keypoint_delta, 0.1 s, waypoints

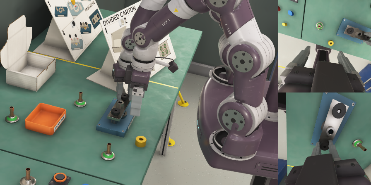R 54 880 1394, 0 100 0, -97 0 -24, 29. L 87 758 1171, 0 100 -1, 13 1 99, 94. Base. Camera 948, 6 52 85, 99 -12 0

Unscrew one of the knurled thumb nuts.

R502500497466501504537501496 L501500498499500501499501501 B501500500
